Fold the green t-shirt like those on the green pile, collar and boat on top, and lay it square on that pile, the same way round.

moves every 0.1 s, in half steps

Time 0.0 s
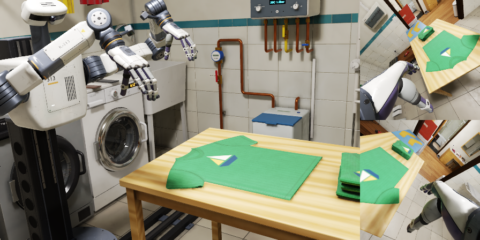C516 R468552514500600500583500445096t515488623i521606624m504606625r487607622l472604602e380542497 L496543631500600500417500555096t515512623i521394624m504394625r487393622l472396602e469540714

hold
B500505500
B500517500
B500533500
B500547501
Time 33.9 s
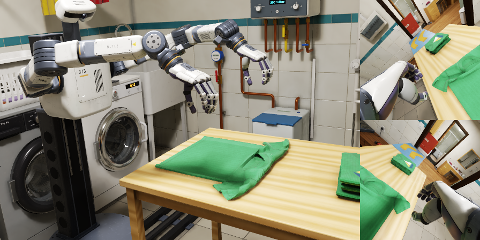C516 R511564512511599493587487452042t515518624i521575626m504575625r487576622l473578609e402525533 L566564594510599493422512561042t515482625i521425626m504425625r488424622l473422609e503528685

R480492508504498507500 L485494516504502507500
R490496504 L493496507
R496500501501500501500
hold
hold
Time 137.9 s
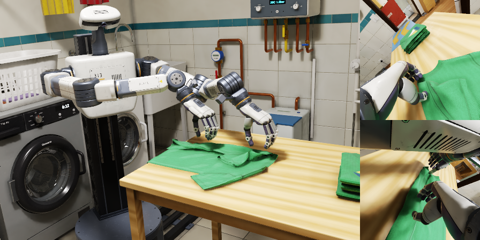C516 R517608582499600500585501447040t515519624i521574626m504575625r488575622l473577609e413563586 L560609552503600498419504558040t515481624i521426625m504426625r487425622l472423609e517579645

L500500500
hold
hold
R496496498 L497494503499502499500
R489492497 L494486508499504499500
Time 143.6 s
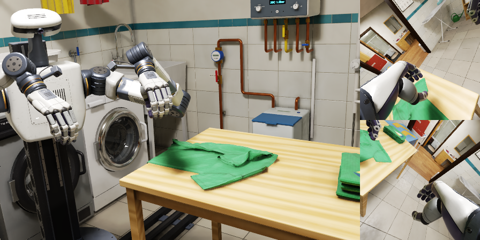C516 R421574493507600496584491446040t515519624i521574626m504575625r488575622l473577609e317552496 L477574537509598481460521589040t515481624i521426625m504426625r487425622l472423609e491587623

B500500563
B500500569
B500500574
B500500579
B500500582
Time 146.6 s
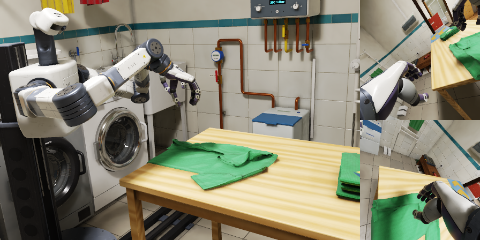C516 R500576573505600502595494531034t515523624i521571625m504571625r488572622l473574609e424556504 L491578646538591484414541530050t515486624i521421625m504421625r487420622l472418610e442597725

R503512429 L462522432494510481500
R503512432499502501500 L462524435494510481500
R504514434499502501500 L461526433492510480500
R506516432498502504500 L461528433491512481500
R506516435498502504500 L462528435491512481500
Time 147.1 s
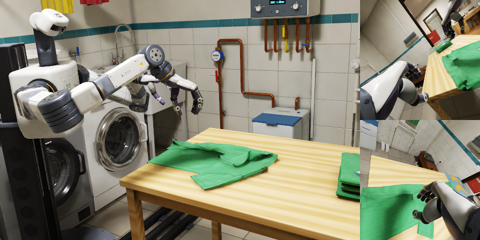C516 R501579557503600501595496530034t515522624i521571625m504571625r488572622l473574609e416558498 L482583631550583476424555534050t515486624i521421625m504421625r487420622l472418610e441607718

R507518439 L460530436491510481500e481542471
R508518441499502501500 L460532436492510480500
R508518441500502503500 L460532436492510480500
R508520444500500503500 L460534436490510480500
R510522445499498501500 L462534437487510480500
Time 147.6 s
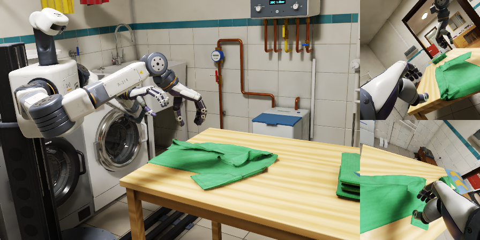C516 R503584541500600501596499529034t515522624i521571625m504571625r488572622l473574609e411560495 L472591612561570464439571536050t515486624i521421625m504421625r487420622l472418610e435619709

R508522447499496501500 L462536440487510480500e459552476
R509526448 L460536442485508481500e456548478
R511528450500496500500 L462540440484508479500e450548478
R511530450 L462542440484508479500e446546479
R509532454500496500500 L463544442485510478500
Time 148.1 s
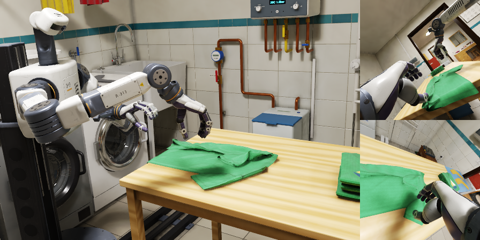C516 R505590528500600500595500532034t515522624i521571625m504571625r488572622l473574609e408563493 L462600597569554451455584530050t515486624i521421625m504421625r487420622l472418610e424631703

R510532455500496500500 L463544445485510478500
R510534458500496500500 L464546446485508481500
R512536457499496499500 L463548445485508481500e456530473
R512536459499496499500 L466546445485508481500e469522472
R510534466500496500500 L470542452488508481500
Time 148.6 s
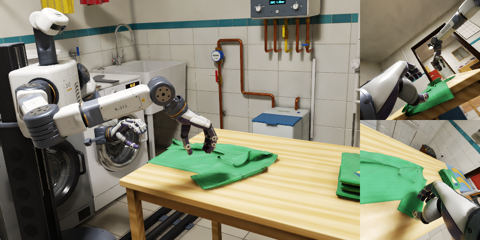C516 R508599517500600500594500535034t515522624i521571625m504571625r488572622l473574609e407566493 L453611582573534440473594521050t515486624i521421625m504421625r487420622l472418610e412640697

R510528475 L475534461489508485500
R506520483500498500500 L481524474493506490500
R506512489 L488516484495504494500
R503506494 L493508493
L499504499499500499500
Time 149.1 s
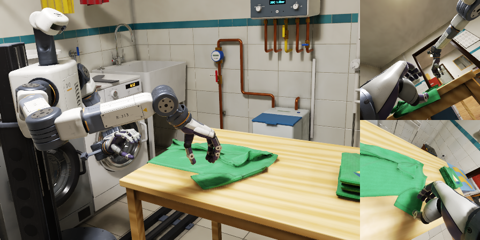C516 R510603512500600500593500536034t515522624i521571625m504571625r488572622l473574609e408568493 L449617576572525435482597516050t515486624i521421625m504421625r487420622l472418610e410641693

hold
hold
L500498500
L501500499
R501504499 L503506497
R501506499 L504510496
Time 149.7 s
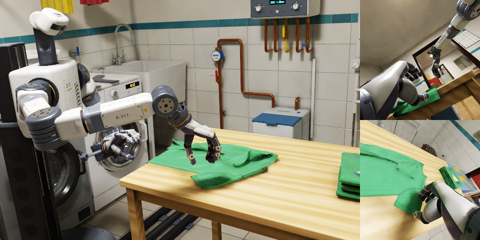C516 R510604512500600500593500536034t515522624i521571625m504571625r488572622l473574609e408568493 L449617575572524435482597516050t515486624i521421625m504421625r487420622l472418610e410641693

R503508497 L505510493
R504506499 L505510493
R504506499 L505510493
R503506500 L506510495
R501508499 L506510495
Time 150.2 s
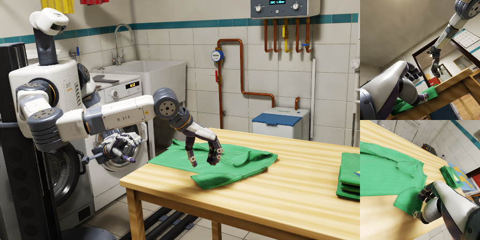C516 R510605512500600500593500536034t515522624i521571625m504571625r488572622l473574609e408568494 L450620574572524435482597516050t515486624i521421625m504421625r487420622l472418610e410641692

R500508497 L506510495
R503508497 L505508493
R503506497 L506508495
R501506499 L506510495
R501508499 L506510495
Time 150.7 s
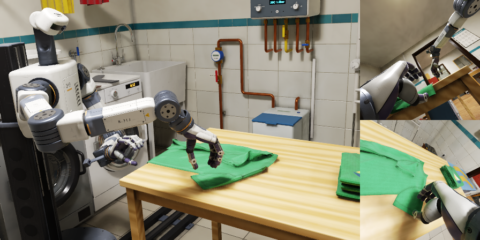C516 R511607512500600500593500536034t515522624i521571625m504571625r488572622l473574609e409569494 L451622572572524435482597516050t515486624i521421625m504421625r487420622l472418610e411641691

R501508499 L506508492
R503508497 L507508493
R503508497 L507506493
R501508499 L507506493
R503508500 L507506493
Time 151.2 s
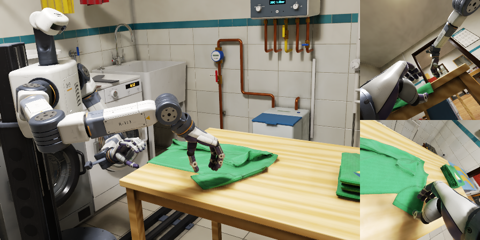C516 R511609511500600500593500536034t515522624i521571625m504571625r488572622l473574609e409570494 L453624571572524435482597516050t515486624i521421625m504421625r487420622l472418610e412641689

R503508497 L507508493
R503508497 L507506493
R501508499 L509506492
R503510500 L509504492
R503510500 L509504492
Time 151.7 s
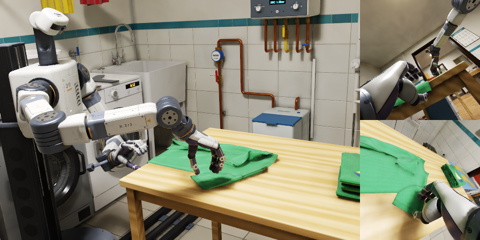C516 R512611511500600500593500536034t515522624i521571625m504571625r488572622l473574609e409570494 L455625569572524435482597516050t515486624i521421625m504421625r487420622l472418610e413641687

R501510499 L509504492
R501508499 L509504492
R501510499 L509502492
R503510500 L510502493
R501510499 L510502493
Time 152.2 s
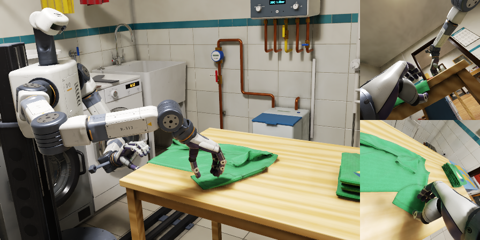C516 R513614510500600500593500536034t515522624i521571625m504571625r488572622l473574609e410571495 L457626567572524435482597516050t515486624i521421625m504421625r487420622l472418610e414640685

R501508499e500498500 L510502493
R501508499e500498500 L509502492
R501508499e500498500 L509502492
R501508499 L510502493
R501506499 L510500493
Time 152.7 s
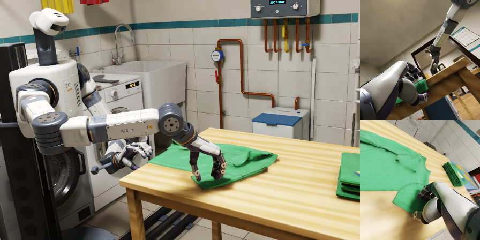C516 R513616510500600500593500536034t515522624i521571625m504571625r488572622l473574609e410571495 L460627565572524435482597516050t515486624i521421625m504421625r487420622l472418610e415640683

R500504500 L510500493
R500506500 L510500493
L510500493
R501504499 L510500493
R500504500 L509500492
